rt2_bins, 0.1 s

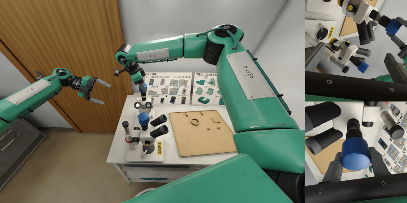R 633 -127 339, 1 -36 -93, 100 -6 4, 46. L 646 96 326, -29 -81 -50, 9 -55 83, 110. Base. Camera 137 -24 690, 70 -22 -68, -30 -95 0

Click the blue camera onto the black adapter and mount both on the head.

0 128 128 124 128 128 128 174 128 128 128 128 128 128 0 128 128 128
